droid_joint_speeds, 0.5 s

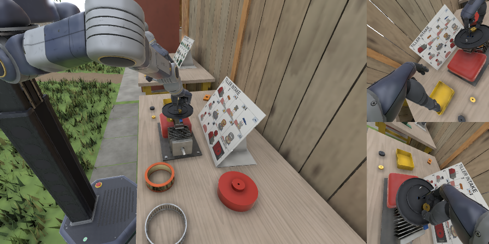R joints 28 100 -118 94 87 -25 18, 504 -24 220, 0 0 -100, 61 79 0, 8, tips 15 32 123, 15 64 125, 7 45 63, -10 41 56, -22 42 51. L joints 83 96 -90 107 96 -51 -1, 464 310 322, 0 0 -100, -91 42 0, 94, tips 15 7 124, 24 -102 125, 6 -101 125, -10 -40 66, -21 -39 59. Torso joints 632. Base. Camera 380 -688 606, 18 81 -56, 98 -21 1

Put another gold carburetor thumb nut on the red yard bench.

[-0.01, -0.07, 0.08, 0.11, -0.67, -0.26, 0.92, 0.87, -0.003, -0.035, 0.009, -0.006, 0.039, 0.012, 0.000, 0.000, 0.000, 0.000, -0.002, 0.000, 0.000, 0.000, 0.000, 0.00, 0.00, 0.00, 0.00, 0.00, 0.00, 0.00, 0.03, 0.000, 0.000, 0.000, 0.000, 0.000, 0.000, 0.000, 0.000, 0.000, 0.000, 0.000, 0.000, 0.000, 0.000, 0.000, 0.001, 0.000, 0.000, 0.000]
